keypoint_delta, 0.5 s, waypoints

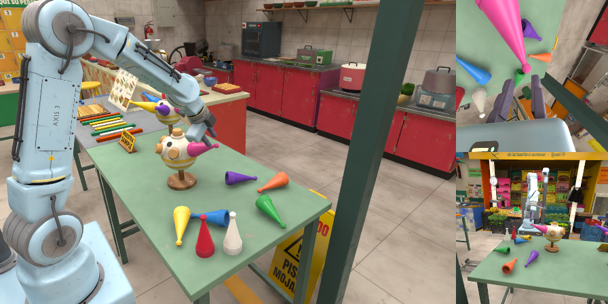R -54 346 832, 40 84 36, 41 -51 75, 30. Camera 1421, 0 44 90, 100 1 0

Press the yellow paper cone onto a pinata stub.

R464535436523496469465525490
